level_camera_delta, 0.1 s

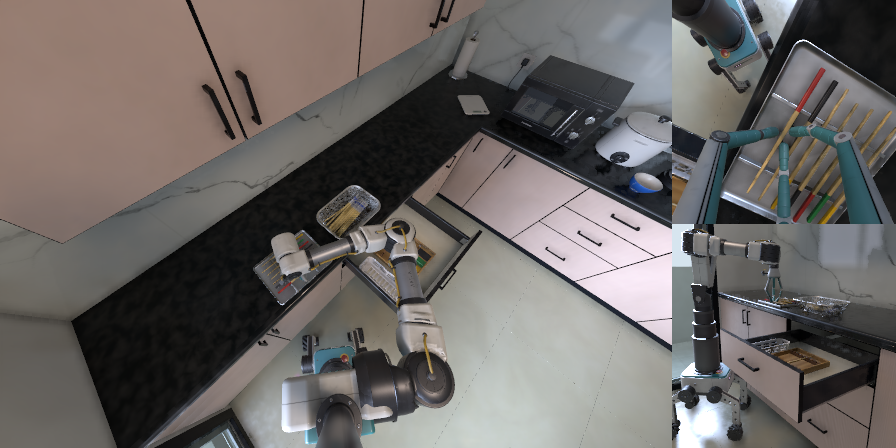R -162 949 292, 0 100 0, -68 0 74, 19, tips 0 -16 199, 14 8 199, -14 8 200. Base. Camera 1163, 0 87 50, 100 0 0

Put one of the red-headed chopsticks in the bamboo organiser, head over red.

R500502500500500500499t500500500i499500500m500500500 B500500500
